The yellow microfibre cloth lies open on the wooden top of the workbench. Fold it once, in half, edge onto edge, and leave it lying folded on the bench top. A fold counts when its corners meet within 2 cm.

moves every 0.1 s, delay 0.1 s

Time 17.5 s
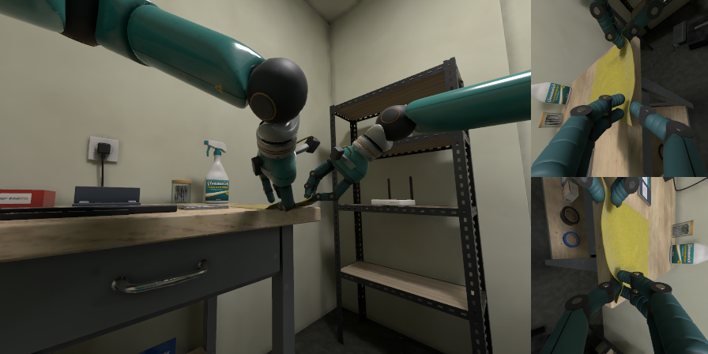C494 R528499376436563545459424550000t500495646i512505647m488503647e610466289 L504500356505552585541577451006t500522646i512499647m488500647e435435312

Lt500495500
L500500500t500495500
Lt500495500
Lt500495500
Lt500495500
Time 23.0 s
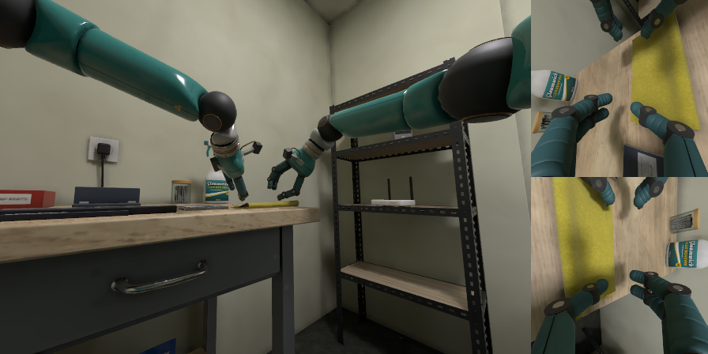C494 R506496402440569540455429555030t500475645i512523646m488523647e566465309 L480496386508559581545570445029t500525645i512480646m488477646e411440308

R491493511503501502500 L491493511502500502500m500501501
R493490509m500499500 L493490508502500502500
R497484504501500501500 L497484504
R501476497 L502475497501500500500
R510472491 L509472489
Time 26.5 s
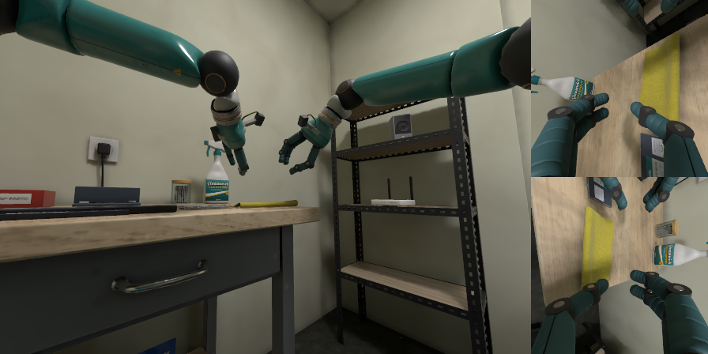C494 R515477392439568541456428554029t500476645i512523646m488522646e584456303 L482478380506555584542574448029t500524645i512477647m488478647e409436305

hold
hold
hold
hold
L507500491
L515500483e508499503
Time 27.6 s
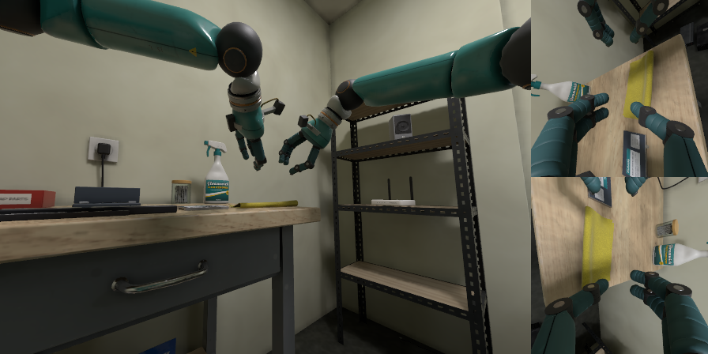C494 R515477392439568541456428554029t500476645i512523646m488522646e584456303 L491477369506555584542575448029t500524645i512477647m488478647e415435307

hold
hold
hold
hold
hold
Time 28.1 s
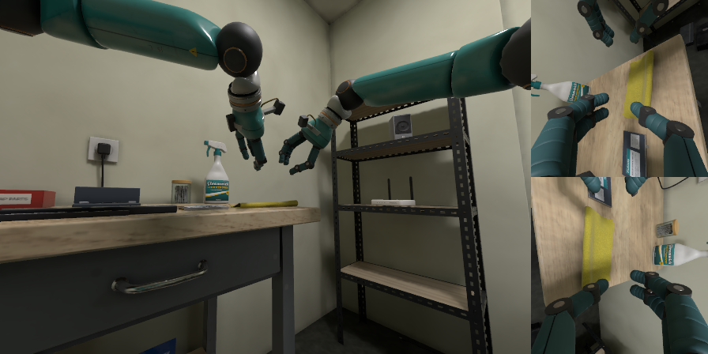C494 R515477392439568541456428554029t500476645i512523646m488522646e584456303 L491477369506555584542575448029t500524645i512477647m488478647e415435307

hold
hold
hold
hold
hold
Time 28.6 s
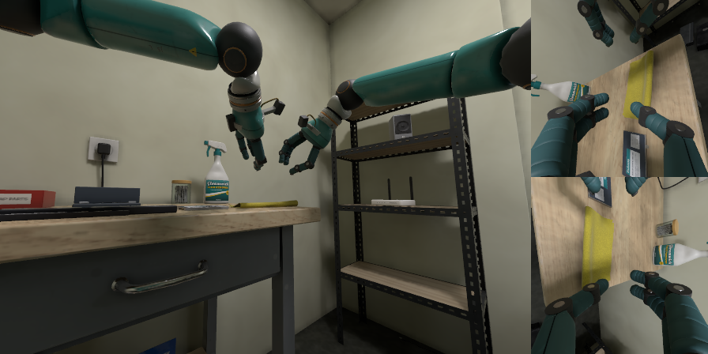C494 R515477392439568541456428554029t500476645i512523646m488522646e584456303 L491477369506555584542575448029t500524645i512477647m488478647e415435307

done
